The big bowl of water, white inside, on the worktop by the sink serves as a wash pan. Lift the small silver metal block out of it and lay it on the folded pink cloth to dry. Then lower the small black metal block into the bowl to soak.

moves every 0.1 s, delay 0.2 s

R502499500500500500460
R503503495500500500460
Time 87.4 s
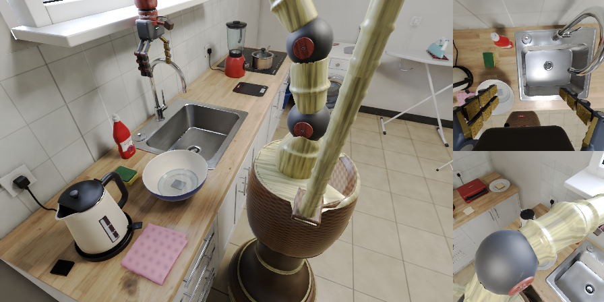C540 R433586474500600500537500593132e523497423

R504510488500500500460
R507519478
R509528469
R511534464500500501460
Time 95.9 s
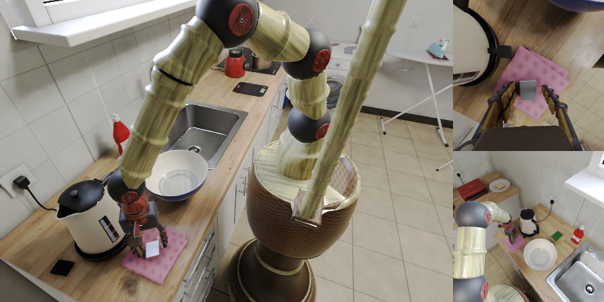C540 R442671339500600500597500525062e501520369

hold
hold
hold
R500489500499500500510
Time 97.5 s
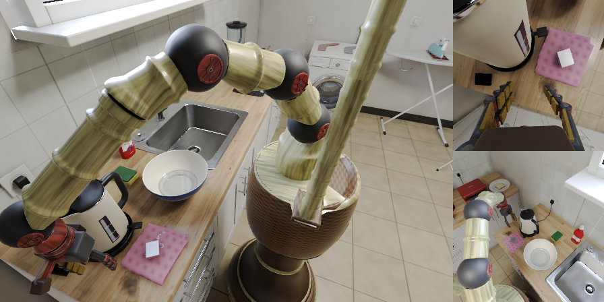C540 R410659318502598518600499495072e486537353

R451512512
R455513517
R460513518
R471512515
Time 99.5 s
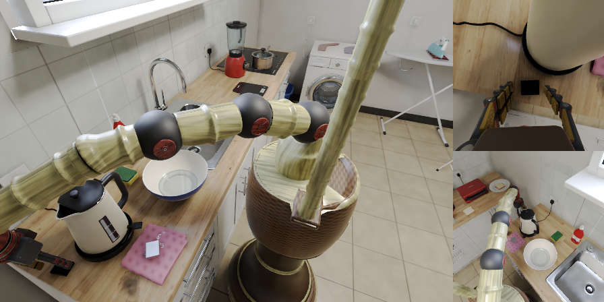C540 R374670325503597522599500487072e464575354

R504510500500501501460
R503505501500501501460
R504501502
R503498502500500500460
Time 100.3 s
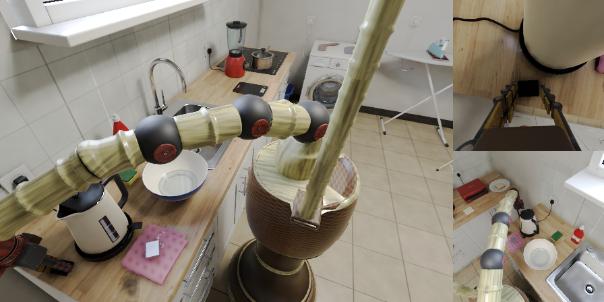C540 R374675325503597522599500485049e464578353

R505490500
R509481498
R517471493
R526467489
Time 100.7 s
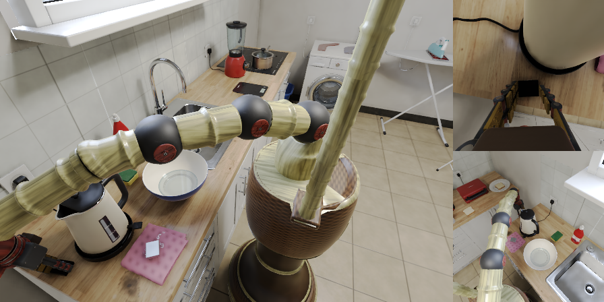C540 R375675325503597522599500485049e464577353

R535465487
R542467486
R547469489
R549471494
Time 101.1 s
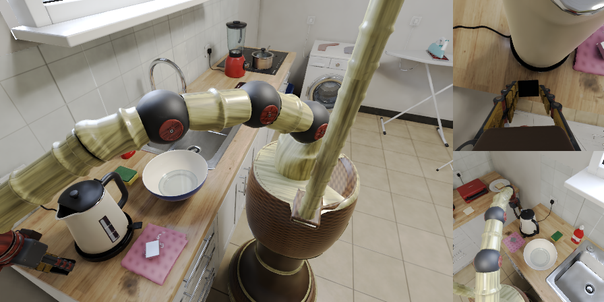C540 R384663321502597522599501485048e471560352

R551473501
R551475508
R550478516
R548480523
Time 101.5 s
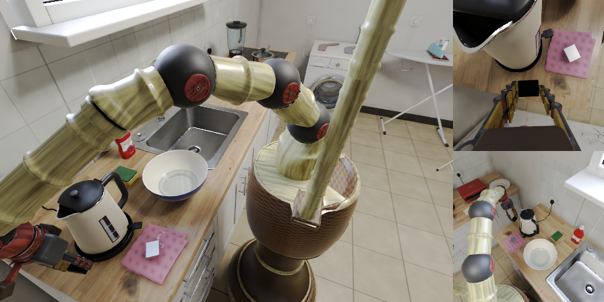C540 R404652318502597522599501485048e484539352

R545483530500500499500
R541485536
R537489542
R533491546
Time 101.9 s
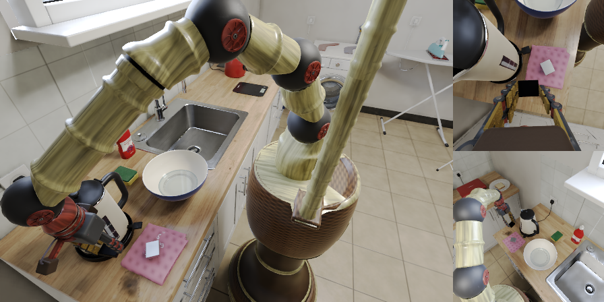C540 R424644327502598522599501485048e499521360

R528493549
R525495551
R522497552
R520499553
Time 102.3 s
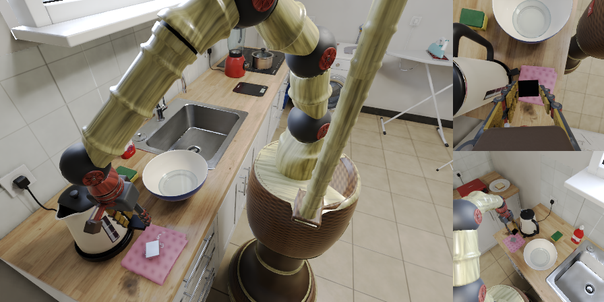C540 R437641345502598522599501485048e510510371

R517501554
R515504555
R512506555
R510509554
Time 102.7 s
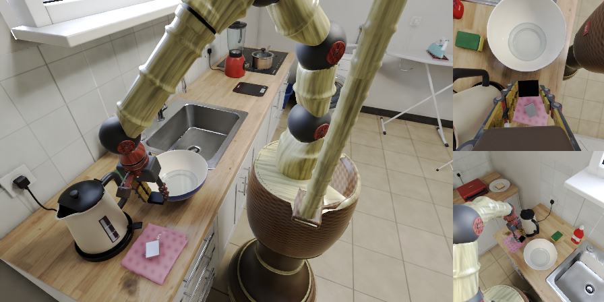C540 R445641367503598521599500485048e517505382

R509514553
R507518551
R506524545
R505529537
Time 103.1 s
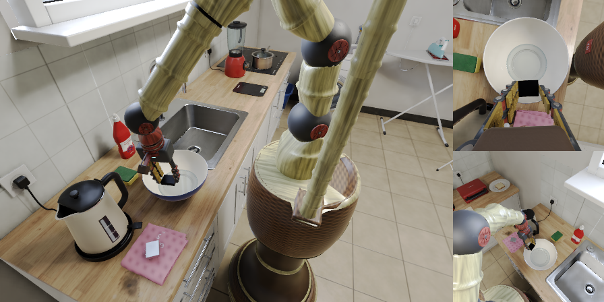C540 R449646390503598521599500485048e519503391

R503528524
R501522511e479511502
R501512503
hold
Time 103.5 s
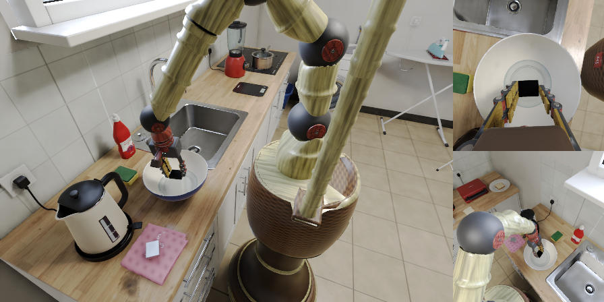C540 R451658405504598522599500485048e513508396

hold
hold
R501507501
R500515501
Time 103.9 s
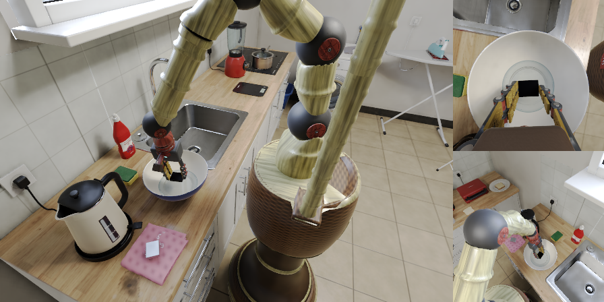C540 R451661406503597522599500485048e510509396

R500519501
R500516500499500500500
R502513500
R502510501
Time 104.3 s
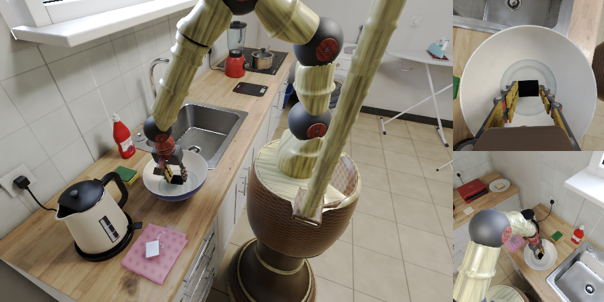C540 R450666406503597522599500485048e506512396

R501510501
R501510501
hold
R501500500
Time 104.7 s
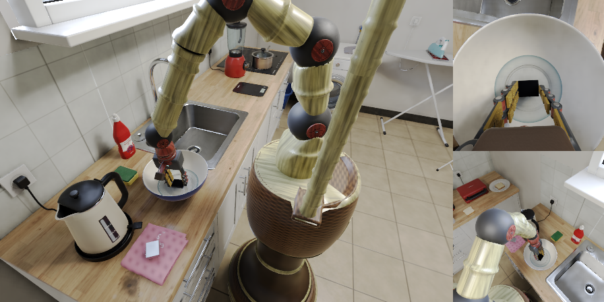C540 R450672406504598522599500485049e502515396

hold
hold
R502500501500500500517
hold
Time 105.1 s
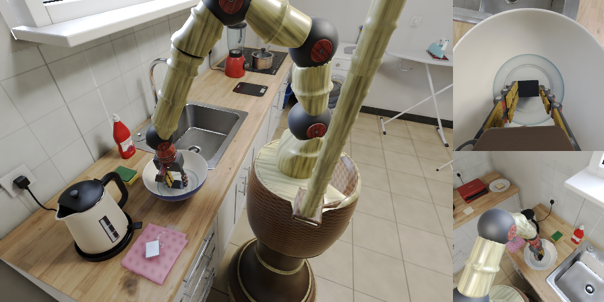C540 R450674406503598522599500485049e501516395

hold
hold
hold
hold
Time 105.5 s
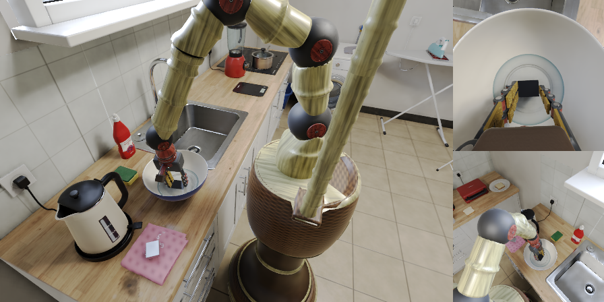C540 R450674406503598522599500485049e501516396

hold
hold
hold
R501498500
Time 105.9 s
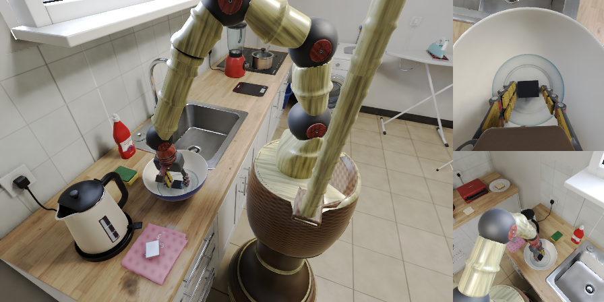C540 R451674406504598522599500485063e501517396

R501494500
R501487500
R501478501
R501471501
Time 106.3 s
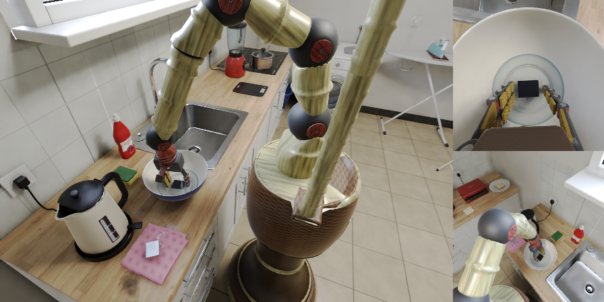C540 R450674406504598522599500485066e502516395

R502463501
R501456501
R501451501
R501450501
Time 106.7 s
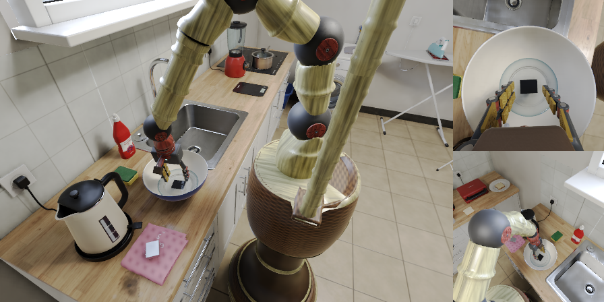C540 R450662406503598522599500485066e509510396

R501451501
R501454501
R501461501
R501471501
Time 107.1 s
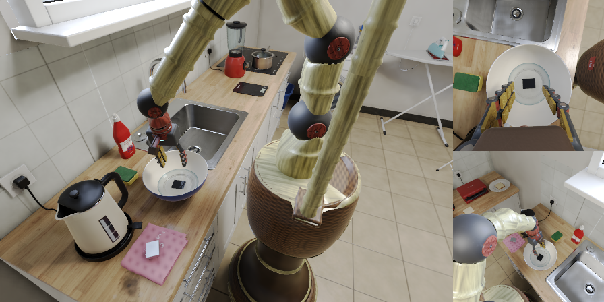C540 R451642406503598521599501485066e522500397

R501483501
R500491501
hold
hold
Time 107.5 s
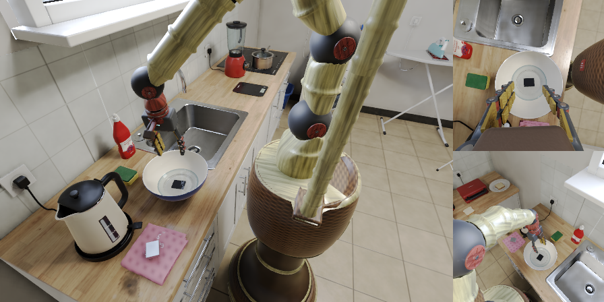C540 R450630406503598521599500485066e529496398

hold
hold
hold
hold
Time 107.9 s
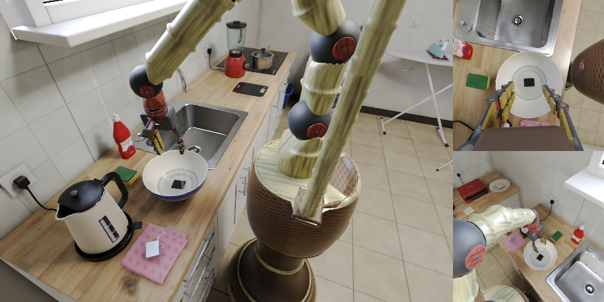C540 R450630406504598522599500485066e529496398

hold
hold
hold
hold
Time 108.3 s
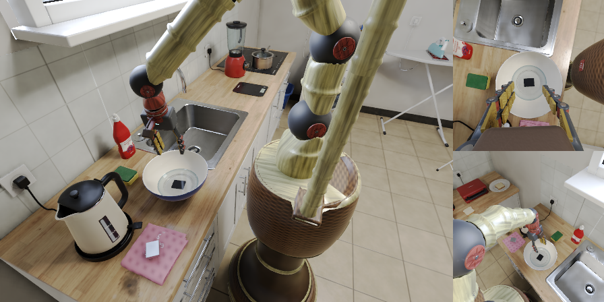C540 R450630406504598522599500485066e529496398

hold
hold
hold
hold
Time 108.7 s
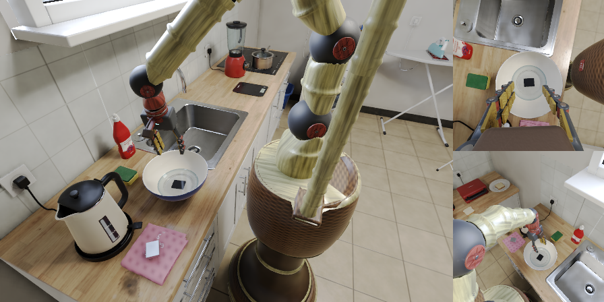C540 R450630406504598522599500485066e529496398

hold
hold
hold
hold
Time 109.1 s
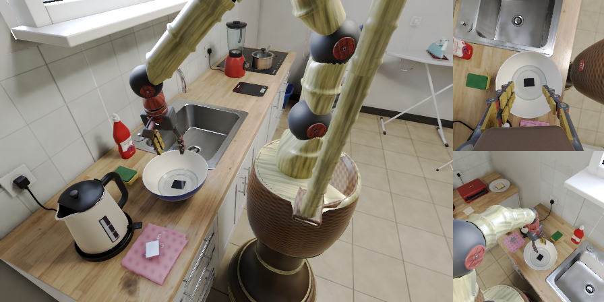C540 R450630406504598522599500485066e529496398

done
